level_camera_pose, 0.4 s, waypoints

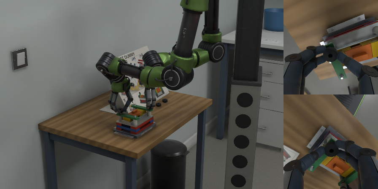R 33 734 1915, 1 100 -3, 21 -3 -98, 20, tips 0 -19 144, 12 17 146, -12 18 146. L -97 734 1855, -3 100 -1, 86 3 51, 19, tips 0 20 144, 12 -18 146, -12 -16 145. Base. Camera 848, 0 34 94, 100 0 0
R508684729501600497521497402020t500500500i500500500m500500500 L476683714497600499586503551019t500500500i500500500m500500500 B500500500

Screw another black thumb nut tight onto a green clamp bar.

R508684729502600498562497422023t500497500i500502500m500502500 L476684714498600497555503583022t500502500i500498500m500498500
